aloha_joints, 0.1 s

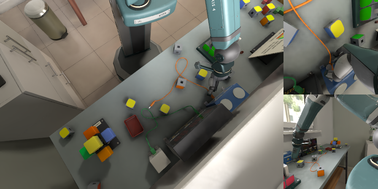R joints -18 37 99 19 -112, 647 157 35, 69 -36 -63, -25 70 -67, 8, tips 18 30 107, 18 64 108, 7 43 74. Torso joints 508. Camera 686 -197 639, -25 7 -97, 34 94 -2
[-0.322, 0.653, 1.723, 0.329, -1.959, 0.08, 0.018, 0.030, 0.107, 0.018, 0.064, 0.108, 0.007, 0.043, 0.074, 0.508]

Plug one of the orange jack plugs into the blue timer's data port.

[-0.319, 0.699, 1.608, 0.508, -1.849, 0.08, 0.018, 0.030, 0.107, 0.018, 0.064, 0.107, 0.007, 0.043, 0.074, 0.508]
